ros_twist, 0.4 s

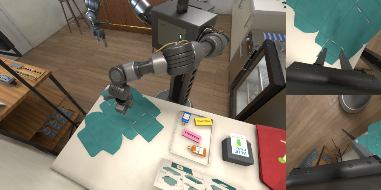R 400 -467 273, 0 0 -100, 0 100 0, 110. L 612 127 194, -4 -7 -100, -88 -47 7, 40. Base. Camera 754 509 852, -34 -49 -80, -75 65 -8

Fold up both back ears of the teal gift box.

right_twist: {linear: {x: 0.000, y: 0.000, z: 0.000}, angular: {x: 0.00, y: 0.00, z: 0.00}}
right_gripper: {position: 0.110}
left_twist: {linear: {x: 0.030, y: 0.049, z: -0.040}, angular: {x: -0.01, y: 0.05, z: 0.74}}
left_gripper: {position: 0.040}
cmd_vel: {linear: {x: 0.000, y: 0.000}, angular: {z: 0.000}}
